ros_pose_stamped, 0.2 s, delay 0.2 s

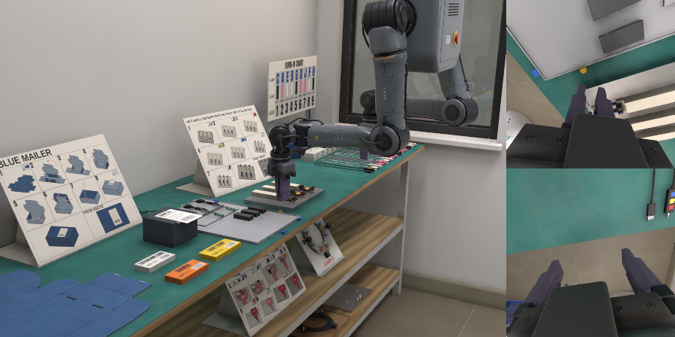R 250 -300 911, 0 0 -100, 0 -100 0, 94. L 361 205 858, -2 -11 -99, 85 -53 4, 18. Base. Camera -551 2058 1476, 47 -85 -25, -87 -49 1
right_pose: {position: {x: 0.2503, y: -0.3001, z: 0.9112}, orientation: {x: -1.000, y: 0.000, z: 0.000, w: 0.000}}
right_gripper: {position: 0.0940}
left_pose: {position: {x: 0.3606, y: 0.2050, z: 0.8579}, orientation: {x: 0.873, y: 0.485, z: -0.036, w: 0.042}}
left_gripper: {position: 0.0182}
base: {forward: 0.0000, left: 0.0000, turn_left: 0.000}

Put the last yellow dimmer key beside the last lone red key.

right_pose: {position: {x: 0.2500, y: -0.3002, z: 0.9114}, orientation: {x: -1.000, y: 0.000, z: 0.000, w: 0.000}}
left_pose: {position: {x: 0.3565, y: 0.2322, z: 0.8470}, orientation: {x: 0.709, y: 0.701, z: -0.051, w: 0.055}}
